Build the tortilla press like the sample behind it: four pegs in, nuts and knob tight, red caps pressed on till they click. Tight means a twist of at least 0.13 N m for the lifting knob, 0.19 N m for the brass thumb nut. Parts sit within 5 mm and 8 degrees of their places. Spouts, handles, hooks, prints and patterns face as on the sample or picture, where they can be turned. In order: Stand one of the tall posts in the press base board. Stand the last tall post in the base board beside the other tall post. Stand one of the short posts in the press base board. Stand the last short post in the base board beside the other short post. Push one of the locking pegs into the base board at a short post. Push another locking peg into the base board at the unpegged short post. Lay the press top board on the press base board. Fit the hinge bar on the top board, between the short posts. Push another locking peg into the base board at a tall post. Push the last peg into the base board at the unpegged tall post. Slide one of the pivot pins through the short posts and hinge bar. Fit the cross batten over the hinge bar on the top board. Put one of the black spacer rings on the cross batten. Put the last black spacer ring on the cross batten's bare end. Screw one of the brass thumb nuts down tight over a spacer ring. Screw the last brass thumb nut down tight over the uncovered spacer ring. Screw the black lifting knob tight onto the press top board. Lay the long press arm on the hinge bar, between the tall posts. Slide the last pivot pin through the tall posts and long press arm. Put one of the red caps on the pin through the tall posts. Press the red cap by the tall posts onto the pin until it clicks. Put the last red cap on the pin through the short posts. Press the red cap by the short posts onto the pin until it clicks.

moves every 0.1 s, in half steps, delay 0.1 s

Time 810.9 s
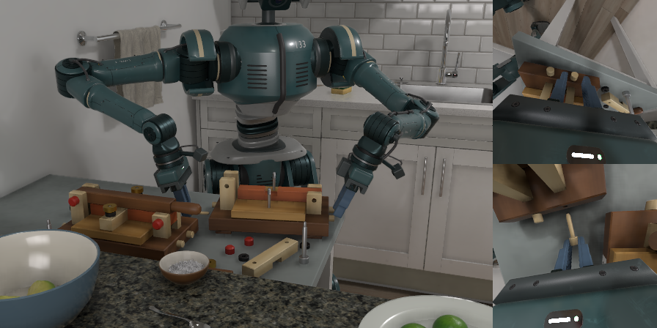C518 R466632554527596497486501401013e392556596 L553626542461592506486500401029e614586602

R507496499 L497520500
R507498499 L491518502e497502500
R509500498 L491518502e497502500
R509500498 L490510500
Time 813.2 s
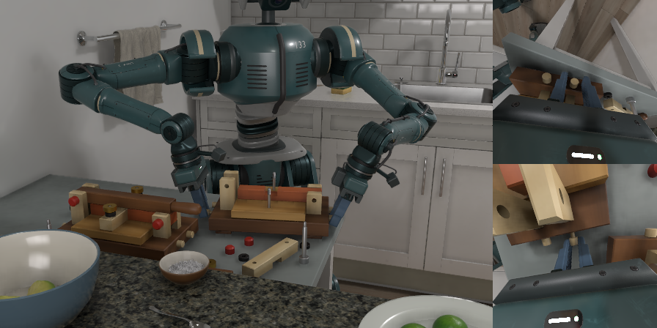C518 R477632552526597498486501401013e398558587 L551632542462592505486499401029e612587602

R519500498 L490500503
R516500498 L487500503
R516500498499498496500 L482500504501502504500
hold
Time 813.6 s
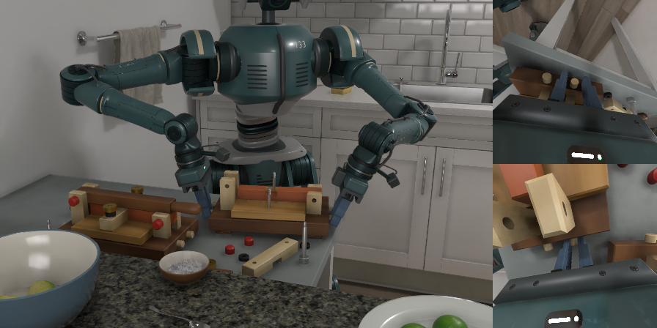C518 R478632552526597497486501401013e399559585 L551632542462592505486500401029e612588602

hold
R512500499 L487500503500500503500
R509500498499500498500 L491498502
R504500499 L496498501500500503500
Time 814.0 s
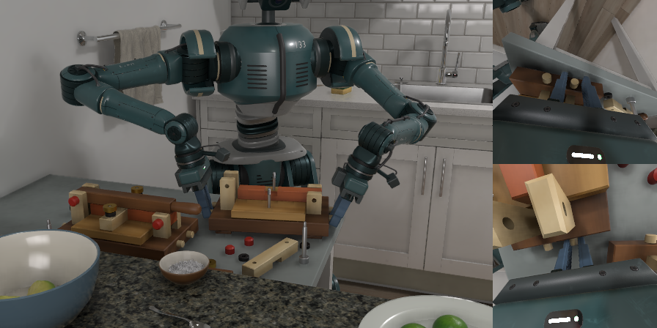C518 R478632552526597498486501401013e399559585 L551632542462592505486500401029e612588602

R503500500500500500500 L499500498500500500500
hold
R500500500 L500500500
hold
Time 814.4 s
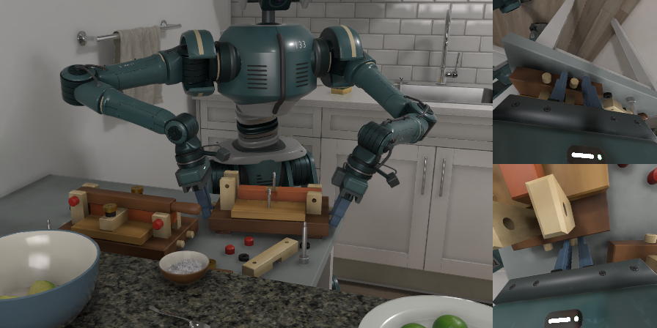C518 R478632552525597497486501401013e399559585 L551632542462592505486500401029e612587602

hold
hold
R500500500500500500516
hold
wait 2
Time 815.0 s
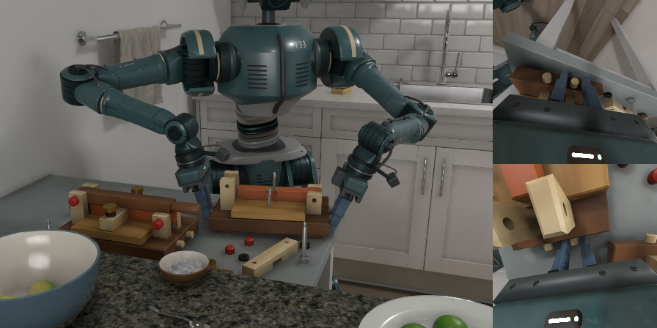C518 R478632552526597497486501401025e399559585 L551632542462592505486500401029e612588602

hold
hold
R493480501 L502494499
R486454501 L504488499
R481428502501504502500 L504480499
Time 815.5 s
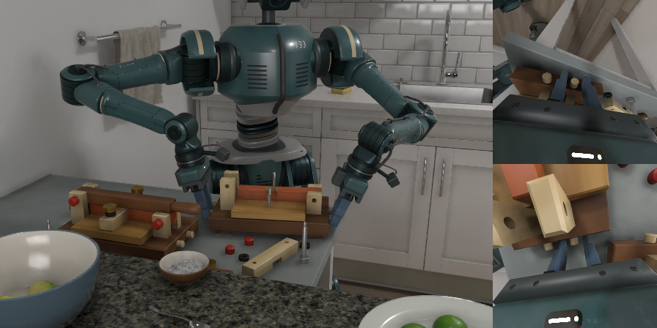C518 R478630552526597498486501401029e398558586 L551631542462592505486500401029e612587602

R480412500504510502500 L507476499
R475408494505518503500 L509472498
R469416486507524505500 L507472499
R453438473508530507500 L504472499
